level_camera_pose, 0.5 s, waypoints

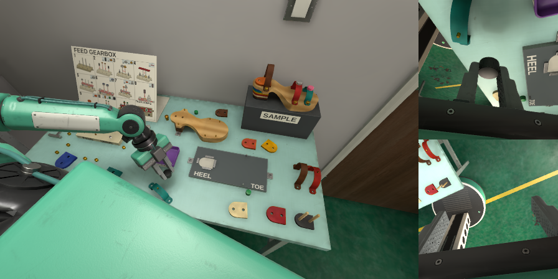R 569 138 130, 0 100 0, 89 0 -46, 110. L -141 563 301, 33 91 -26, 62 0 78, 25. Base. Head 27 52. Camera 660, 0 79 61, 100 0 0
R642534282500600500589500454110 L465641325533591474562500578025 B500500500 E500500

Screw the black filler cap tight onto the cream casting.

R642535283 L440641345540591486532500595000
